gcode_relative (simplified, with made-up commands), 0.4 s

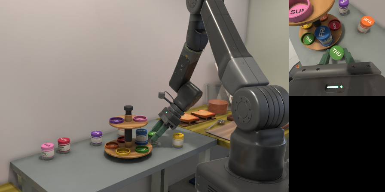R 529 80 834, 17 65 -74, 97 -25 0, 44. Camera -567 652 1309, 87 -42 -24, -43 -90 1

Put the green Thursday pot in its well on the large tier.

G91 G1 X-0.3 Y-0.4 Z0.1 A0.1 B0.2 C0.0 S38.3
